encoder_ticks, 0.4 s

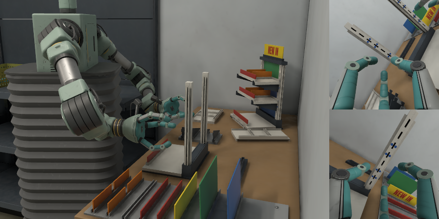R joints 41 57 -111 133 -8 -140 -107, 405 -316 921, 96 -26 5, -27 -96 1, 73, tips 0 -44 146, 38 22 147, -39 22 146. L joints 44 32 -91 107 95 40 -4, 481 -57 913, 63 -77 10, -68 -61 -41, 36, tips 0 26 147, 22 -13 147, -22 -13 147. Torso joints 379. Base. Camera 394 -1348 1260, 0 97 -25, 100 0 0
2517,2694,787,3557,1959,452,829,73,0,-44,146,38,22,147,-39,22,146,2548,2414,1008,3269,3132,2503,1999,36,0,26,147,22,-13,147,-22,-13,147,379,0,0,2048

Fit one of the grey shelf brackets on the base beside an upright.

2516,2694,787,3557,1959,452,829,72,0,-44,146,38,22,147,-39,22,146,2684,2456,899,3186,2793,2403,2345,36,0,26,147,22,-13,147,-23,-13,147,379,0,0,2048
